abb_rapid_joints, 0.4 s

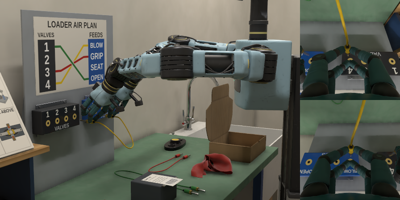R joints 99 10 -105 84 62 -83 11, 593 -34 1156, 57 -24 -78, 38 92 0, 7, tips 18 -9 130, 19 14 131, -19 5 130, -19 -5 130. L joints 94 34 -100 90 66 -51 -46, 643 84 1156, 60 -24 -77, 38 93 0, 7, tips 17 6 130, 19 -17 130, -19 -5 130, -19 5 130. Torso joints 863. Base. Camera 249 1607 1444, 11 -98 -15, -99 -11 0
T_ROB_R: MoveAbsJ [99.4,10.2,-105.0,84.3,62.0,-83.0,11.0], vmax, fine, tool0;
T_ROB_R: g_MoveTo 6.9;
T_ROB_R: Set_thumb [18.1,-8.9,130.2];
T_ROB_R: Set_index [18.6,14.2,130.9];
T_ROB_R: Set_middle [-18.6,5.4,129.7];
T_ROB_R: Set_ring [-18.6,-5.4,129.7];
T_ROB_L: MoveAbsJ [94.2,34.5,-99.8,90.2,66.3,-50.6,-45.6], vmax, fine, tool0;
T_ROB_L: g_MoveTo 6.7;
T_ROB_L: Set_thumb [17.3,5.7,130.2];
T_ROB_L: Set_index [18.6,-17.3,130.5];
T_ROB_L: Set_middle [-18.6,-5.5,129.7];
T_ROB_L: Set_ring [-18.6,5.5,129.8];
Set_torso [863.3];
Set_base [0.0,0.0,0.0];

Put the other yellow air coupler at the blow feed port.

T_ROB_R: MoveAbsJ [99.9,10.6,-104.6,83.7,62.4,-82.7,9.2], vmax, fine, tool0;
T_ROB_R: g_MoveTo 0.0;
T_ROB_R: Set_thumb [18.1,0.1,126.2];
T_ROB_R: Set_index [20.6,-2.8,122.9];
T_ROB_R: Set_middle [-18.6,-7.1,123.2];
T_ROB_R: Set_ring [-18.6,7.1,123.2];
T_ROB_L: MoveAbsJ [94.7,34.1,-99.2,88.7,67.9,-51.0,-47.4], vmax, fine, tool0;
T_ROB_L: g_MoveTo 0.0;
T_ROB_L: Set_thumb [18.3,-3.3,126.2];
T_ROB_L: Set_index [22.6,-2.2,123.9];
T_ROB_L: Set_middle [-18.6,7.0,123.7];
T_ROB_L: Set_ring [-18.6,-7.0,123.3];
Set_base [0.0,-0.1,0.0];
